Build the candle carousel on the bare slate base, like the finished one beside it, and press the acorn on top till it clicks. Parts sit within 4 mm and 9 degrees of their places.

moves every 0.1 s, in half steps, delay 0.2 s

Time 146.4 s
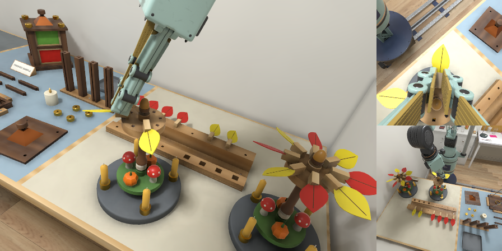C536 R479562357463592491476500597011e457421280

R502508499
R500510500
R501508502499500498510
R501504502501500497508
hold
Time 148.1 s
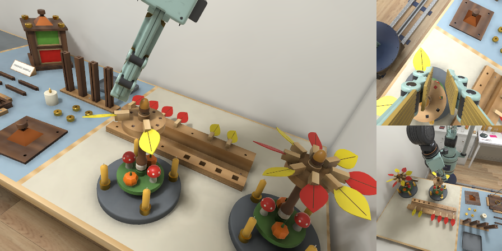C536 R478559369463593503511501599026e456421280

R539554572504580498500
R545558567505580497500
R552562563505582497500
R554562562503582496500
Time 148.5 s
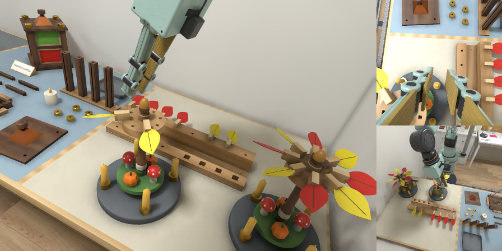C536 R481567383468593519555502583026e458423283

R553562561503580496500
R550560560504576496500
R545554553504568496500
R539546545502560495500
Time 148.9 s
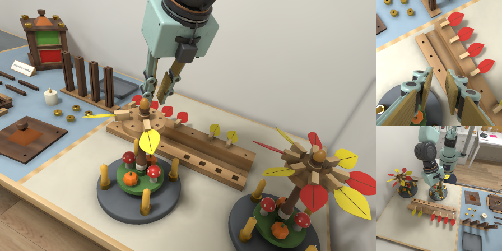C536 R493581397485593534594503535026e461427292

R536542540502554495500
R532540537502550495500
R530536532501546497500
R527532531501542497500
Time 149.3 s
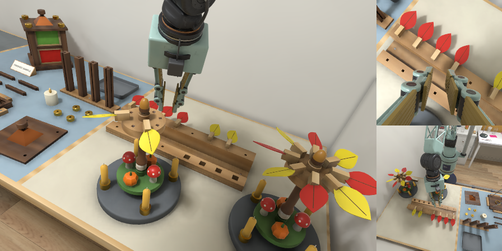C536 R501591407501593537600501494026e461432300

R524530530503538496500
R522524525503532496500
R515518517501522497500
R509512509501512497500
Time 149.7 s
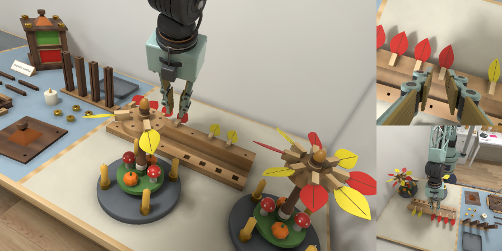C536 R507597413512593535594501466026e461437307

hold
hold
R500506500
R500516500500502500500
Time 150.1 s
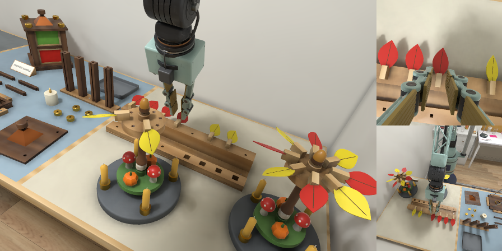C536 R508599415515593534591501459026e461438309

R501528502
R501532502
R501526502
R500516500499502498474
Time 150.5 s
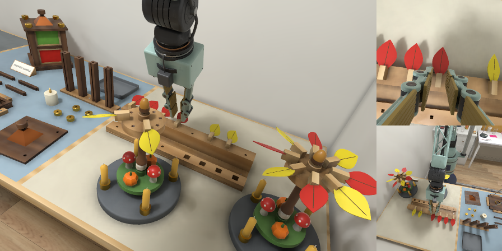C536 R508603415515593534591500458026e461440312

R499506498
R499504498500500500500
hold
hold
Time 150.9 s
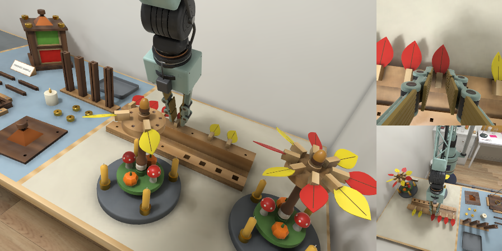C536 R508606415516593534590500457022e462441313

hold
R501498502
R500488500
R500476500
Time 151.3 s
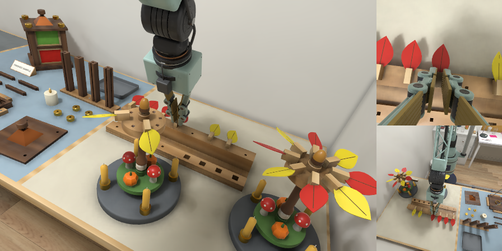C536 R508606415516593534590500457011e462441313

R500462500
R500454500
R496446493500494500500
R491442482500486500500
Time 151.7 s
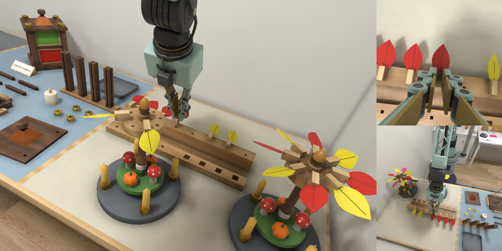C536 R509599415516593534590500457011e460438310

R483440471500474500500
R476442461498464501500
R471436452498458501500
R469434448499456503500
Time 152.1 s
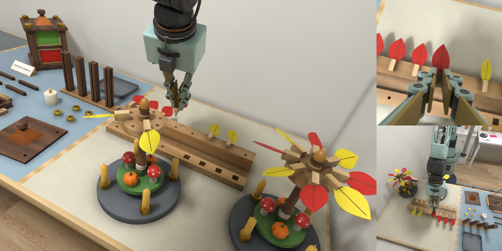C536 R506589411512592536595499469011e458433302

R467430445497454504500
R466426441497448504500
R460422435497442504500
R458428425497434504500
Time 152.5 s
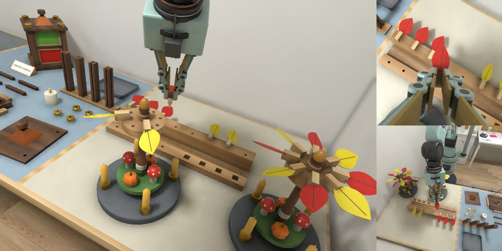C536 R499573398499592538600498505011e455422284

R453440421497430504500
R453454421497430504500
R453466421497432504500
R458476427495438503500
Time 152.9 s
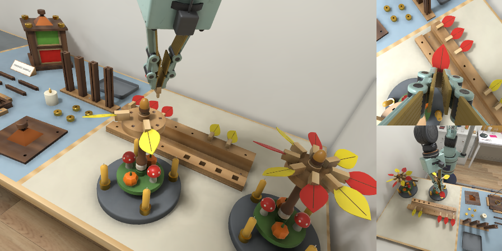C536 R490560383483592534587498550011e452416271

R464482438495444503500
R472486449495454503500
R477490460495464503500
R486492471496474502500
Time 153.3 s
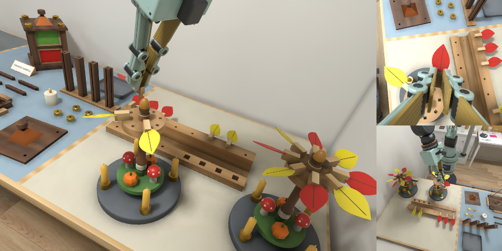C536 R482555369471593524561498579011e451414266

R491496482498482501500
R495500491
R498500496
R499500498498500501500
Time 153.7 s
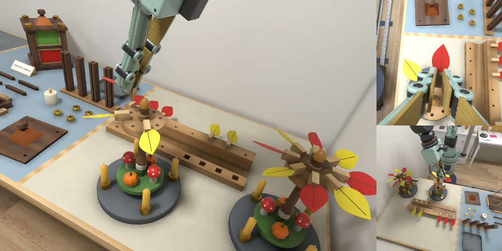C536 R480554365468593519550499587011e451414265

hold
hold
R500510500
R500524500
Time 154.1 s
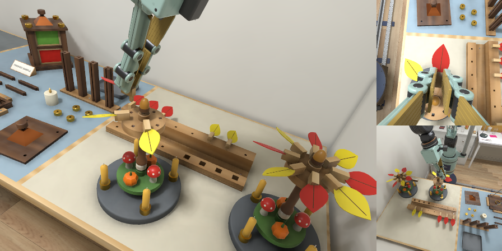C536 R480554365468593518550500587011e451414265

R500532500
R500532500
R500526500
R500520500
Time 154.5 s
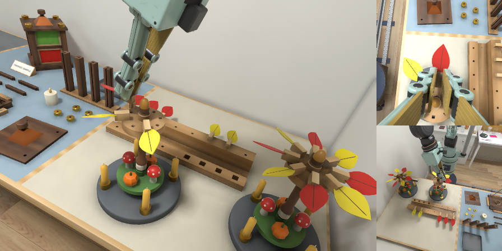C536 R480559365467593518550500587011e453415268

R500510500
hold
hold
R500504500
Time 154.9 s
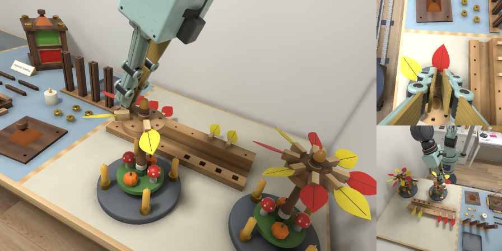C536 R480562365467593519550500587011e453416269

R500508500
R500510500
R500508500500500500510
R500504500500500500508
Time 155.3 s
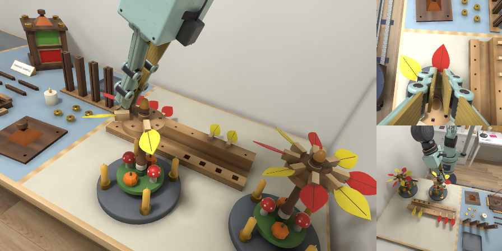C536 R480563365468593518550500587011e453416270

hold
hold
hold
hold
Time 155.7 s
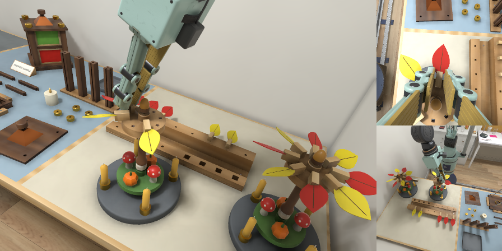C536 R480564365468593519550500587019e454416270

R500498500
R500488500
R502476499
R505464502500502500500
R511458508500508500507
R525468519500520500500
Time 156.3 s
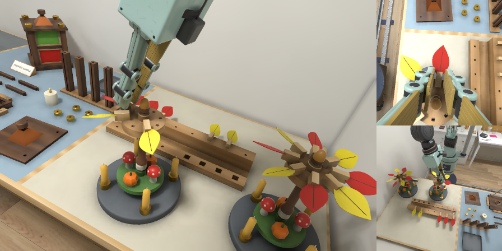C536 R480561365468593519550500587019e453415268

R542484530500532500500
R562506543500548500500
R574522552500558500500
R584542559502566499500
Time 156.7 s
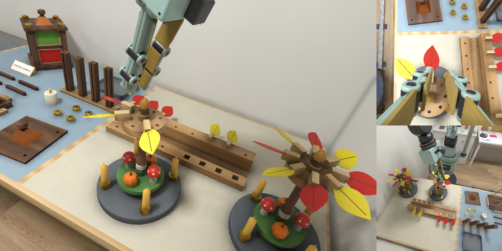C536 R485555368471593522561500579026e453415267

R587562561502568499500
R585576558503566496500
R582582555503564496500
R579586554502562495500
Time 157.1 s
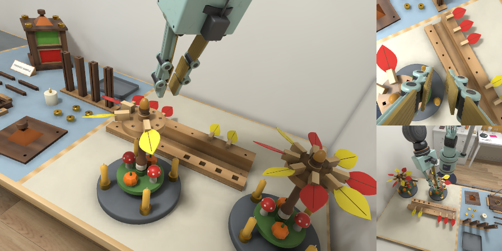C536 R503565381483593533591503541026e461420276

R578584552502562495500
R573580551504560494500
R569574548504556494500
R559564542502548495500
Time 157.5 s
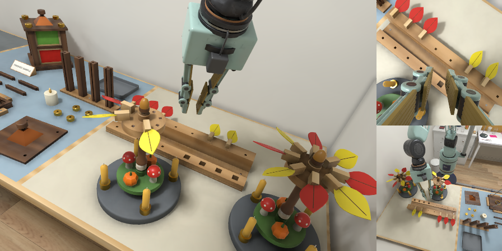C536 R519582392498593536600503500026e469429289

R551556535502540495500
R540542527502532495500
R531534522502526495500
R521524514501518497500
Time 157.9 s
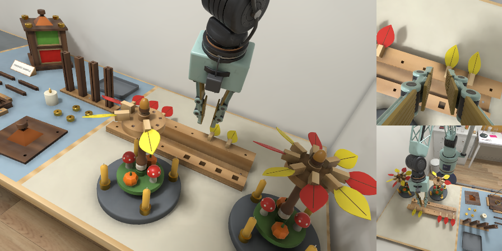C536 R531595400510593535595501468026e474437300

R513516507501510497500
R506506504
R501502502501502497500
hold
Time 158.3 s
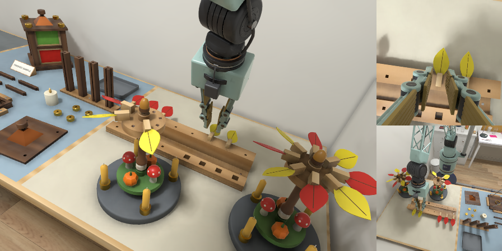C536 R535599403515593534591501458026e475439303

hold
R500508500
R500516500
R500526500
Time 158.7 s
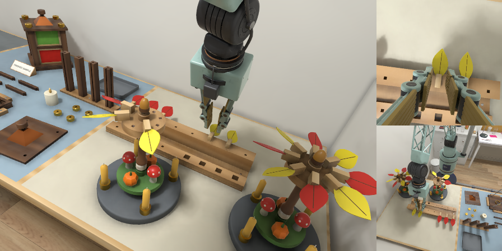C536 R535599403516593534591500458026e475439303

R499530498
R499526498
R499518498500500500474
hold
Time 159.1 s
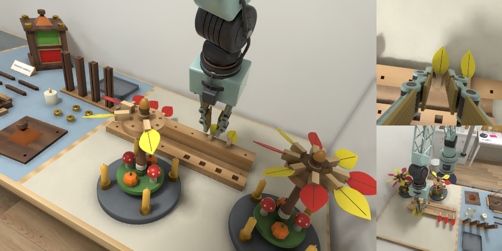C536 R535605403516593534591500458026e476442306

hold
hold
hold
hold
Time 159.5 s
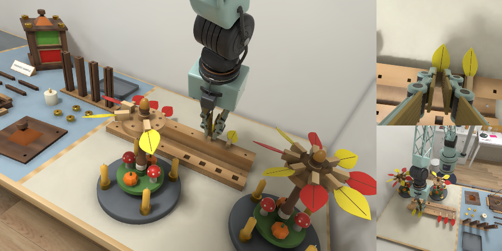C536 R535606403516593534591500458012e477442306

R500498500
R500490500
R500478500
R500462500
R499452498500502500500
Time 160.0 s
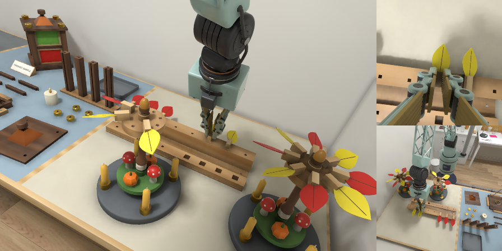C536 R535605403516593534591500458011e476441305

R493446490500506500500
R485442483500512500500
R469434466500520500500
R456430453498530501500
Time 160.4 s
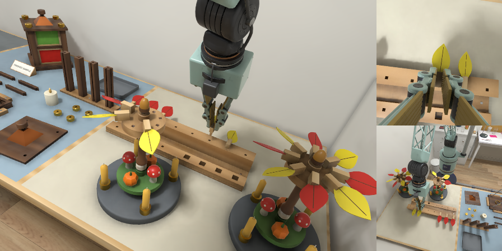C536 R534595402517593534589500455011e471435299

R446424442498536501500
R444422439496538500500
R442424435496538500500
R440428434496542502500
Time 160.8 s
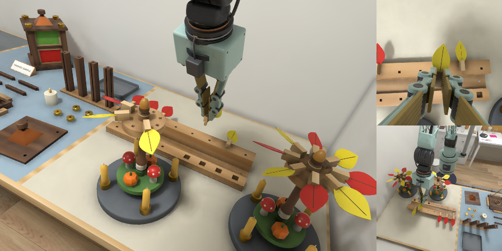C536 R525580392524592531578501437011e458424286

R436434431496544502500
R434436428496546502500
R438446431495542503500
R444454439495538503500
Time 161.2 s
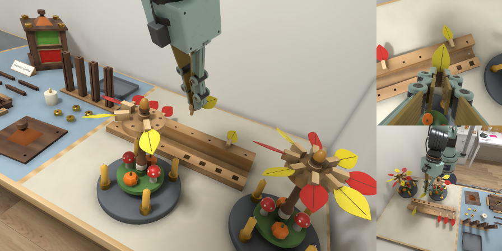C536 R512565378532592523556501417011e444415272

R454466449495532503500
R463474458496526502500
R474482471496520502500
R484490481496512502500
